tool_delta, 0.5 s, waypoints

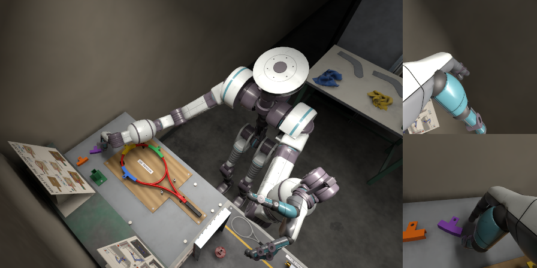R -601 1538 914, -40 90 -14, -34 0 94, 22, tips 21 28 153, 22 87 155, 9 55 93. L 170 691 181, -99 -16 -3, 2 -31 95, 119, tips 21 14 152, 30 -130 154, 6 -130 154. Base. Camera 1596, 4 83 56, 100 -5 0

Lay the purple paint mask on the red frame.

R511504552499500502500t500500500i499501500m500500500 L500499501t500500500i500500500m500500500 B500500500
